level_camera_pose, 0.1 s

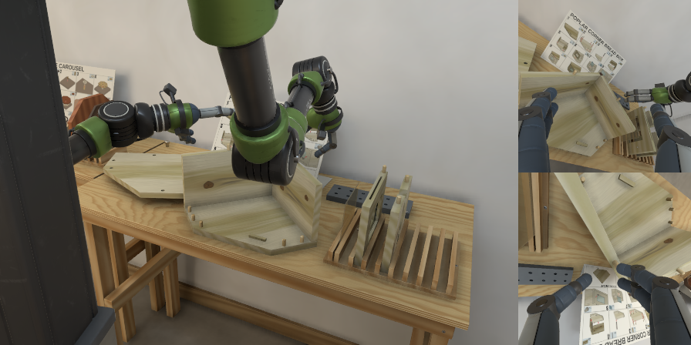R 145 432 1090, -23 91 34, -97 -25 0, 34, tips 0 -26 145, 12 25 147, -12 25 147. L -107 336 1002, 55 38 75, 79 -54 -30, 126, tips 0 75 145, 12 -74 147, -12 -74 147. Base. Camera 654, 1 42 91, 100 -2 0
R536608522477591534403475500034t500500500i500500500m500500500 L473584501555538575579446470126t500500500i500500500m500500500 B500500500

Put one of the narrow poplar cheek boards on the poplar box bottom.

R545607520474585546418455536034t500501500
